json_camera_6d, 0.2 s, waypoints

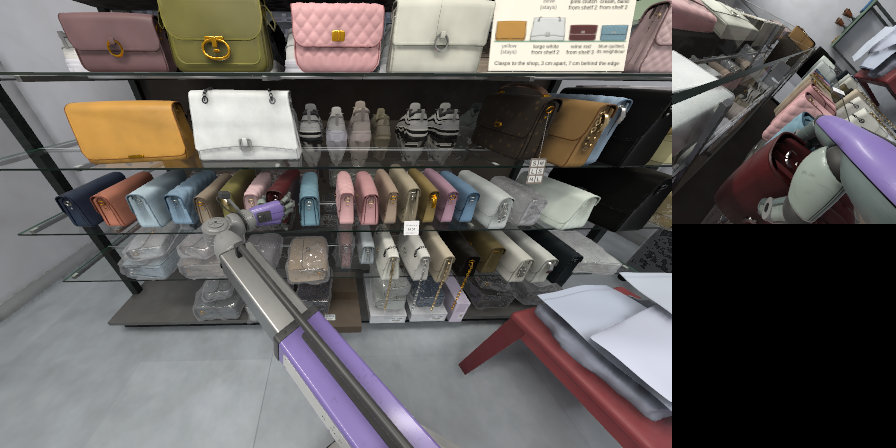R -188 -92 746, 6 -52 85, 100 1 -6, 52, tips 15 10 123, 21 79 123, 3 76 123, -12 76 119, -27 79 107. Base. Head -2 33. Camera 1102, 0 -84 -55
{"arm": {"position": [-0.188, -0.092, 0.746], "rotation": [-0.026, -0.855, -0.518, 0.998, 0.009, -0.065], "gripper": 0.052, "thumb": [0.015, 0.010, 0.123], "index": [0.021, 0.079, 0.123], "middle": [0.003, 0.076, 0.123], "ring": [-0.012, 0.076, 0.119], "little": [-0.027, 0.079, 0.107]}, "base": [0.000, 0.000, 0.000], "head": [-0.031, 0.580]}

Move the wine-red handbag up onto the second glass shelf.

{"arm": {"position": [-0.182, -0.088, 0.717], "rotation": [-0.028, -0.845, -0.534, 0.999, -0.014, -0.031], "gripper": 0.038, "thumb": [0.015, 0.051, 0.109], "index": [0.021, 0.055, 0.119], "middle": [0.005, 0.064, 0.119], "ring": [-0.012, 0.070, 0.119], "little": [-0.028, 0.077, 0.107]}, "base": [0.000, 0.000, 0.000], "head": [-0.032, 0.580]}
